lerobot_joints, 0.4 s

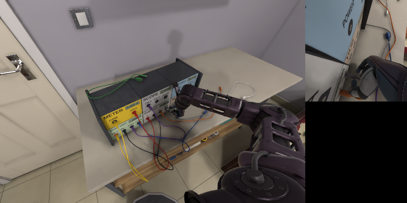R joints 42 66 -55 110 59 -74 144, 474 -265 842, 35 59 -72, 0 -77 -64, 11, tips 14 23 91, 14 56 91, 6 37 62, -8 34 55, -18 32 50. Torso joints 642. Base. Head -22 47. Camera 125 -32 1363, 63 -25 -73, -37 -93 0
{"j1.pos": 42.2, "j2.pos": 65.7, "j3.pos": -55.1, "j4.pos": 110.2, "j5.pos": 59.5, "j6.pos": -74.0, "j7.pos": 144.0, "grip.pos": 14, "thumb_x.pos": 14.1, "thumb_y.pos": 23.0, "thumb_z.pos": 90.5, "index_x.pos": 14.4, "index_y.pos": 56.5, "index_z.pos": 91.3, "middle_x.pos": 5.5, "middle_y.pos": 36.9, "middle_z.pos": 62.0, "ring_x.pos": -8.5, "ring_y.pos": 33.6, "ring_z.pos": 54.9, "little_x.pos": -18.1, "little_y.pos": 32.5, "little_z.pos": 49.9, "t1.pos": 642.0, "forward.pos": 0.0, "left.pos": 0.0, "turn_left.pos": 0.0, "pan.pos": -21.8, "tilt.pos": 46.8}

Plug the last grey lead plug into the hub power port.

{"j1.pos": 38.3, "j2.pos": 79.2, "j3.pos": -50.1, "j4.pos": 103.9, "j5.pos": 82.3, "j6.pos": -62.2, "j7.pos": 122.0, "grip.pos": 15, "thumb_x.pos": 14.1, "thumb_y.pos": 22.0, "thumb_z.pos": 90.5, "index_x.pos": 14.4, "index_y.pos": 56.4, "index_z.pos": 91.4, "middle_x.pos": 5.5, "middle_y.pos": 37.0, "middle_z.pos": 62.2, "ring_x.pos": -8.6, "ring_y.pos": 33.0, "ring_z.pos": 54.5, "little_x.pos": -17.8, "little_y.pos": 32.5, "little_z.pos": 50.0, "t1.pos": 642.0, "forward.pos": 0.3, "left.pos": 0.1, "turn_left.pos": 0.0, "pan.pos": -21.8, "tilt.pos": 46.8}
